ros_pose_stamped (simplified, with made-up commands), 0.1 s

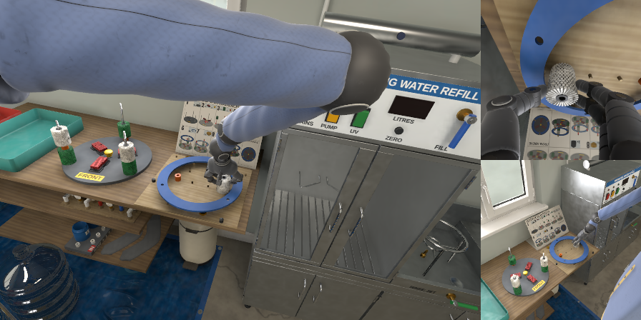R 685 -618 74, 46 -9 -88, 19 98 0, 47, tips 0 -35 176, 15 35 178, -15 35 178. Base. Camera -155 -596 760, 82 -8 -57, -1 -99 11
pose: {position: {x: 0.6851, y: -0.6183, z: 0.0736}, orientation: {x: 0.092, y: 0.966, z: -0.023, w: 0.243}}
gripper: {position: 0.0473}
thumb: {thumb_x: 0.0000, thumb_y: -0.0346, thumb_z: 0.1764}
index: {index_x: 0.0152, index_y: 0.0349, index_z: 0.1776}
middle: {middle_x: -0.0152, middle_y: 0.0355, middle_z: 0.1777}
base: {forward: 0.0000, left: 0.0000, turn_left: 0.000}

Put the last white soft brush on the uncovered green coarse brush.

pose: {position: {x: 0.6893, y: -0.6126, z: 0.1033}, orientation: {x: 0.092, y: 0.965, z: -0.023, w: 0.243}}
gripper: {position: 0.0323}
thumb: {thumb_x: 0.0000, thumb_y: -0.0196, thumb_z: 0.1724}
index: {index_x: 0.0152, index_y: 0.0235, index_z: 0.1748}
middle: {middle_x: -0.0152, middle_y: 0.0230, middle_z: 0.1749}
base: {forward: 0.0001, left: 0.0000, turn_left: 0.000}
